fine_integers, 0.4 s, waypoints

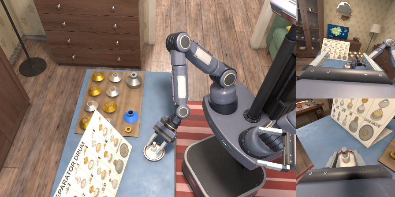R 542 -25 53, 79 29 -54, 34 -94 -1, 50. L 300 288 412, 77 -64 -7, -63 -77 8, 110. Base. Camera 816 534 1213, -25 -57 -78, -91 41 0
54182,-2458,5339,-25795,-4514,-14001,4962,30024,28800,41193,18903,-5950,17107,11000,0,0,0

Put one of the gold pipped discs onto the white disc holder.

54044,-4093,10820,-25896,-4303,-14056,8962,30017,28799,41192,18898,-5958,17118,11000,0,0,0
